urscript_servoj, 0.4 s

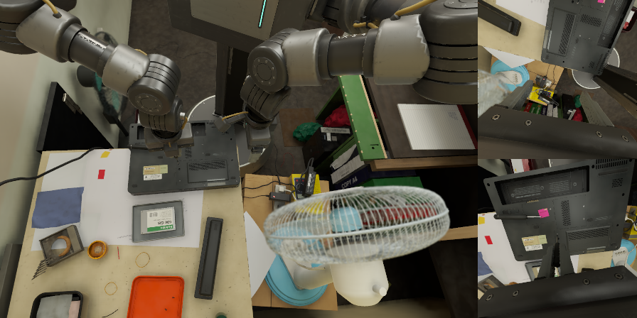R joints 102 5 -109 107 -70 6 161, 449 -40 858, 0 -1 -100, -50 86 -1, 10. L joints 123 17 -121 136 -54 9 138, 373 149 927, 0 0 -100, -91 -42 0, 92. Torso joints 667. Base. Camera 681 157 1529, -38 -3 -92, -32 94 10
servoj([1.7742, 0.0803, -1.8952, 1.8607, -1.2253, 0.1069, 2.8087]) # right
rq_move(232) # right
servoj([2.1549, 0.3008, -2.1142, 2.3725, -0.9417, 0.1595, 2.4045]) # left
rq_move(42) # left
set_torso([0.667])
set_base([0.000, 0.000, 0.0000])

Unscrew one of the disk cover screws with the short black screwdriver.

servoj([1.7625, 0.0835, -1.9037, 1.8571, -1.2178, 0.0954, 2.7838]) # right
rq_move(255) # right
servoj([2.1545, 0.3013, -2.1148, 2.3688, -0.9420, 0.1619, 2.4008]) # left
